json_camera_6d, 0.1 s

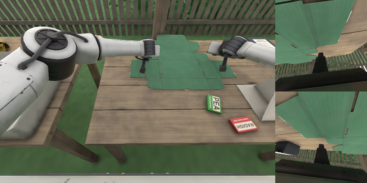R 451 -223 694, 31 -20 93, -92 -31 24, 0. L 35 -224 694, 0 -25 97, -100 -1 0, 0. Base. Head 0 53. Camera 1259, 0 -60 -80
{"right": {"position": [0.451, -0.223, 0.694], "rotation": [-0.241, 0.928, 0.283, -0.919, -0.312, 0.240], "gripper": 0.000}, "left": {"position": [0.035, -0.224, 0.694], "rotation": [-0.007, 0.967, 0.253, -1.000, -0.008, 0.002], "gripper": 0.000}, "base": [0.000, 0.000, 0.000], "head": [-0.001, 0.921]}

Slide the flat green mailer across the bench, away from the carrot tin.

{"right": {"position": [0.451, -0.223, 0.695], "rotation": [-0.240, 0.928, 0.283, -0.919, -0.311, 0.240], "gripper": 0.000}, "left": {"position": [0.035, -0.225, 0.694], "rotation": [-0.007, 0.967, 0.253, -1.000, -0.008, 0.002], "gripper": 0.000}, "base": [0.000, 0.000, 0.000], "head": [0.000, 0.921]}
